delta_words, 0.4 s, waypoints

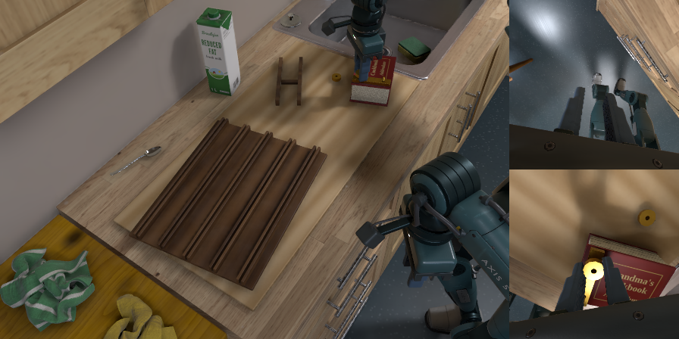R 196 779 958, 0 100 0, -21 0 98, 22. L 181 673 358, -1 100 0, 1 0 100, 24. Base. Camera 878, -6 76 65, 100 8 0

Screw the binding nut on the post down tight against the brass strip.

R away 1 cw 50 close 8 L right 0 B500500500
